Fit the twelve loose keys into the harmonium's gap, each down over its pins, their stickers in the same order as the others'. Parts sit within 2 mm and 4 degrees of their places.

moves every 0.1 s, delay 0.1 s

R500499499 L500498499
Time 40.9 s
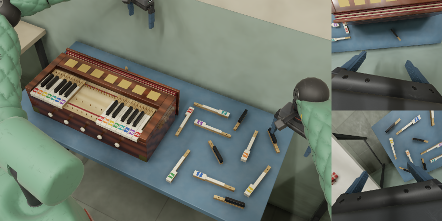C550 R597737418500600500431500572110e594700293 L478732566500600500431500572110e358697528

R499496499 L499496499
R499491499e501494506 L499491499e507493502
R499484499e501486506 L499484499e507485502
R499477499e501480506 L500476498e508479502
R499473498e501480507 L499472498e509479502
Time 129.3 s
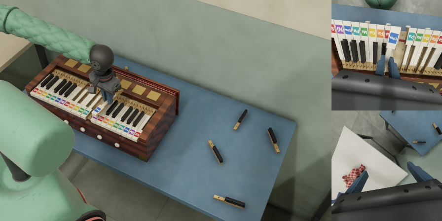C550 R639706403499600500460500592110e594674286 L444768491501600500415501553011e323696522

L483500510500493501500
L493503504
L498508501
L499510500
L499509499
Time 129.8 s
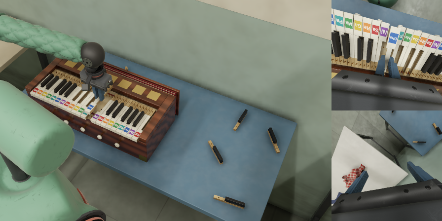C550 R639706403499600500460500592110e594674286 L439772494499600500412500547011e317700520

L499505499
hold
hold
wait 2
L500499499
hold
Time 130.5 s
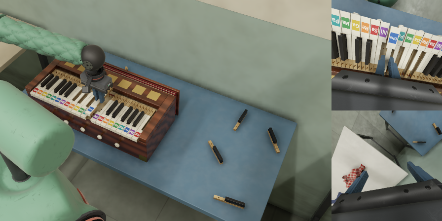C550 R639706403499600500460500592110e594674286 L439773494500600500412500547011e317700520

L500499499
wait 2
L499499499
L499499497
L498500495
L497500495
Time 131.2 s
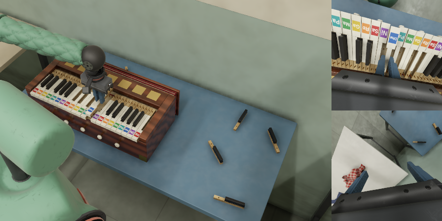C550 R639706403499600500460500592110e594674286 L439774493500600500412500547011e318700520

hold
L499500499
L499502500
L499503499
L499503499
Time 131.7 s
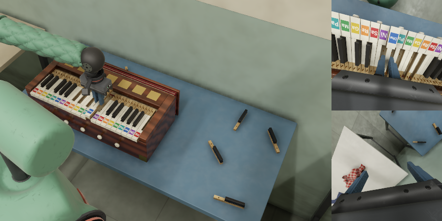C550 R639706403499600500460500592110e594674286 L439775493500600500412500547011e317701520

L500504499
L500504500
L500503500e505504503
L499503499e504504503
L499504499
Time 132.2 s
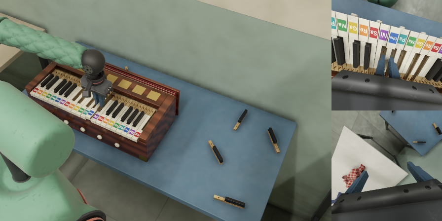C550 R639706403499600500460500592110e594675286 L439778493499600500412500547011e318703520

L499504499
L499504499
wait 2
L500500499500499500510
L500500499500499500505
hold
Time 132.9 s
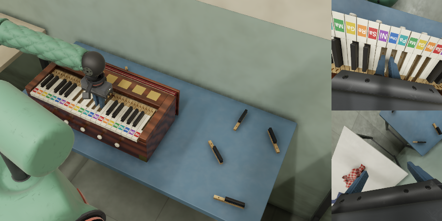C550 R639706403499600500460500592110e594674286 L439779493500600500411500547011e318703521

hold
L499497500
L499492499
L499485499
L499478500500501500500
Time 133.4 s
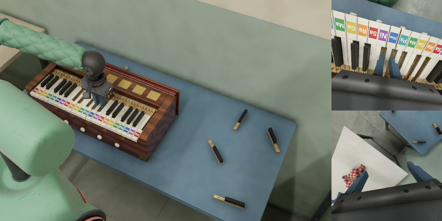C550 R639706403499600500460500592110e594674286 L439777493500600500411500546016e317703520

L500477502500503500514
L502486507500508500500
L504495516500516500500
L507498528500527500500
L509499537500536500500e510495505
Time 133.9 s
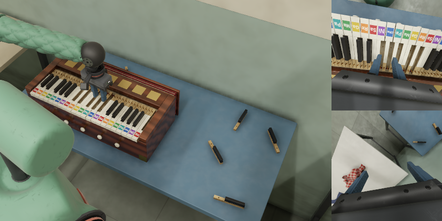C550 R639706403499600500460500592110e594674286 L440770498500600500422500562030e317702520

L511499542500541500500e511492506
L512499545500544499500e515494507
L512498546501546499500e514495507
L511499545501545500500e519493509
L512499546501545500500e519494509
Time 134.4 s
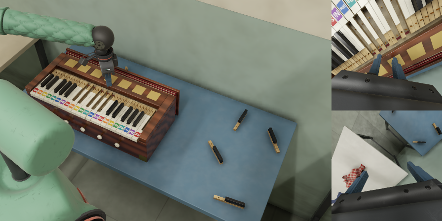C550 R639706403499600500460500592110e594674286 L447771522500600500489500599030e322699523

L512498545500545500500e522494510
L512498545501545500500e522495510
L512498545501545499500e524493510
L512501546501547499500e524495510
L511504544501545500500e528497511
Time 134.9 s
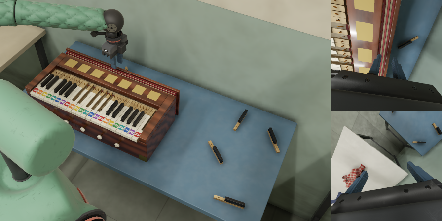C550 R639706403499600500460500592110e594674286 L454771547500600499567501574030e331697526

L511512541501541500500e528498511
L509522535501535500500
L506533524501525500500
L504541514501515499500
L501544505501506499500e518511507
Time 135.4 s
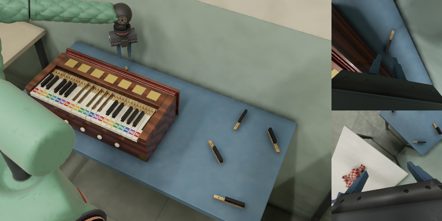C550 R639706403499600500460500592110e594674286 L459783565499600500598501521030e341699530

L499542500500502500500e516509506
L499535498
L500525499
L500513499
L499505499
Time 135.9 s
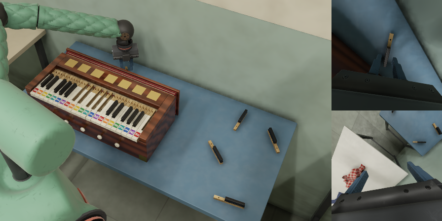C550 R639706403499600500460500592110e594674286 L459801566500600499598501517030e344703532

hold
hold
L500498499
hold
L500501498
L501506498500498500500
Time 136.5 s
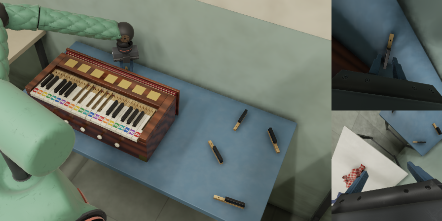C550 R639706403499600500460500592110e594674286 L459803566500600500598500518030e345704532

L501509498501497500500
L500509498
L499506498
L499503499
L500501499500500500470
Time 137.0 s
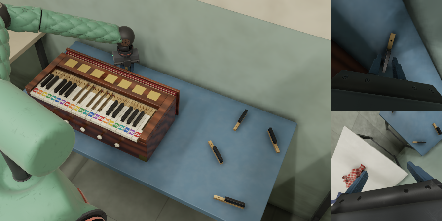C550 R639706403499600500460500592110e594674286 L459807566500600500598500520030e346705532

L500500499
hold
hold
hold
hold
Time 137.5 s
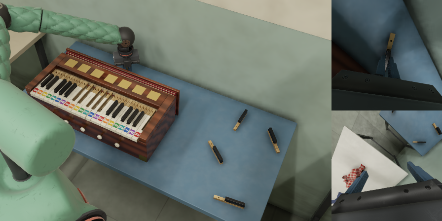C550 R639706403499600500460500592110e594674286 L459808565500600500598500520009e346705533

L499496499
L499493499
L500485500e504496501
L500471500e502490500
L500459499e499489499
L499453499e497488498
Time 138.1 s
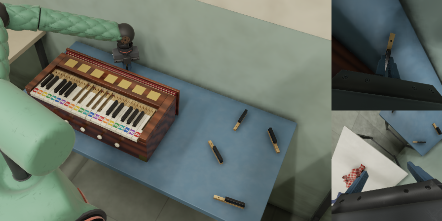C550 R639706403499600500460500592110e594674286 L459799566500600500598500520009e343702531

L499451499e500488499
L500450498e501487499
L497451495499501500500e498488498
L491456488499504500500e492492496
L483464477500508500500e483496493
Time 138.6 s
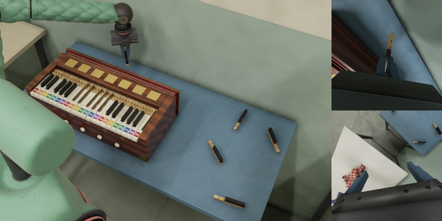C550 R639706403499600500460500592110e594674286 L458774564500600500598500519009e337696529

L474478464500512500500e475503490
L466489454500515500500e466509486
L462496449500518500500e465515484
L461499445499519501500e463517482
L460500444499519501500e462516479
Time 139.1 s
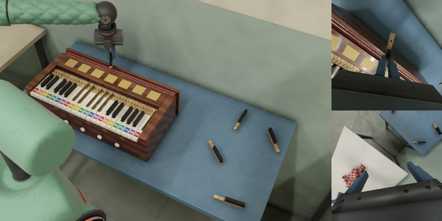C550 R639706403499600500460500592110e594674286 L442765542500600501600500492009e315702519

L460500443499519500500
L461499445499518500500
L463500449499517501500
L469500458499515501500
L479500470499511500500
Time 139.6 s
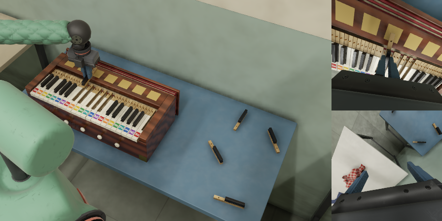C550 R639706403499600500460500592110e594674286 L422766515500600501592500460009e295713505

L488500482499506500500
L495501492
L498506497
L499510499
L500509499
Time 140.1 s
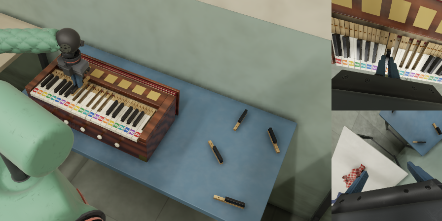C550 R639706403499600500460500592110e594674287 L417768508500600499588500453009e291716502

L500506499
hold
hold
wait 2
L499499499
L499501499
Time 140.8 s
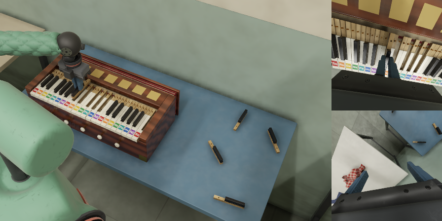C550 R639706403499600500460500592110e594674287 L417771508500600499589500453009e291716502

L499502499
L500503499
L500504499
L499504499
L499503499
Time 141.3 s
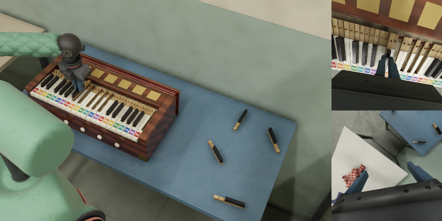C550 R639706403499600500460500592110e594674287 L417773508500600499588500453009e291716502

L499503499
L499504499
L500504499
L500504499
L499503499
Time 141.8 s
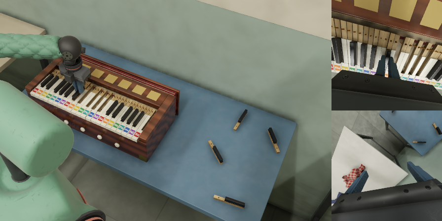C550 R639706403499600500460500592110e594674287 L417775508500600499588500453009e291716502

L499501499
hold
hold
L500499499501500500510
L500499499501500500505
hold
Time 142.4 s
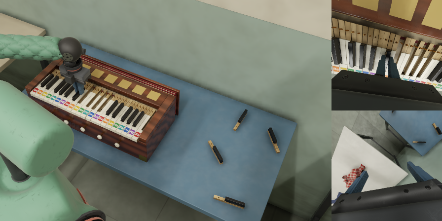C550 R639706403499600500460500592110e594674287 L417777508500600500588500453013e291716502

hold
L499496499
L499491499
L500486499
L500481499
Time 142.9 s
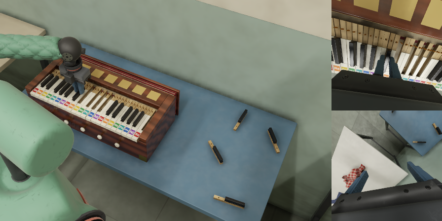C550 R639706403499600500460500592110e594674287 L417774508500600500589500453014e291716501

L503481498500500500516
L510489495500498500500
L522496491500496500500
L537499485500494500500
L550499481500491500500e561468543
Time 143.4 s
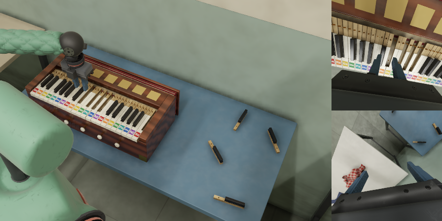C550 R639706403500600500460500592110e594674287 L424769506500600500590500457030e301710510

L557498478500490500500e571460544
L560497477500489500500e577462541
L562498475500489500500e584467537
L563498475500489500500e587470531
L564499475500488499500e586476525
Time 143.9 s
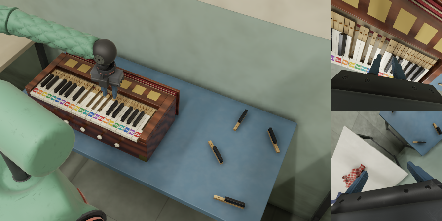C550 R639706403499600500460500592110e594674286 L456769494499600500597501475030e341691530

L564499475499488499500e586480518
L565498476500489499500e587483512
L565499476500489499500e587487506
L565499475500488499500e583491502
L564498476500488499500e580493497
